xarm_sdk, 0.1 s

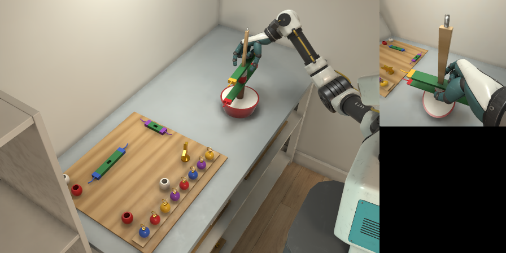R 589 -448 212, -2 52 -85, 100 5 0, 33, tips 15 15 125, 15 81 125, 7 44 71, -10 40 63, -22 39 57. Base. Camera 110 669 1074, 39 -60 -70, -84 -54 0
arm.set_servo_cartesian([588.6, -447.9, 212.3, 179.8, -31.7, 93.0])
arm.set_gripper_position(290)
arm.move_thumb(15.4, 14.7, 124.6)
arm.move_index(15.1, 81.3, 125.2)
arm.move_middle(6.7, 43.6, 71.1)
arm.move_ring(-9.9, 40.2, 63.3)
arm.move_little(-21.5, 39.0, 57.2)
base.move(0.0, 0.0, 0.0)

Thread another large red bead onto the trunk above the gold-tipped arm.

arm.set_servo_cartesian([588.8, -447.8, 212.5, 179.8, -31.7, 93.0])
arm.set_gripper_position(294)
arm.move_thumb(15.1, 13.9, 124.5)
arm.move_index(15.2, 80.5, 125.3)
arm.move_middle(6.6, 43.6, 74.0)
arm.move_ring(-9.9, 40.0, 65.7)
arm.move_little(-21.3, 39.0, 59.5)
